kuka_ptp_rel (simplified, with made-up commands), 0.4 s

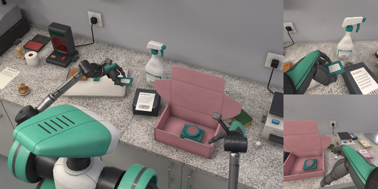R joints 0 62 48 124 80 -88 53, 422 -381 228, 25 51 -82, 91 -42 1, 96, tips 15 -12 123, 21 106 124, 4 106 125, -13 107 122, -28 104 102. L joints 62 43 -38 99 54 -70 65, 626 152 131, 14 -55 -82, -97 -26 1, 27, tips 17 -19 124, 16 -79 125, 6 -44 63, -10 -42 56, -22 -42 51. Torso joints 241. Base. Camera -429 -491 1295, 62 32 -72, 42 -91 -5

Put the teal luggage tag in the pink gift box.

R: PTP_REL {A1 -0.02, A2 0.01, A3 -0.08, A4 -0.05, A5 -0.03, A6 0.06, A7 -0.02}
L: PTP_REL {A1 1.95, A2 -5.69, A3 -4.75, A4 7.99, A5 -4.80, A6 -5.00, A7 8.64}
L: GRIP(12.2)
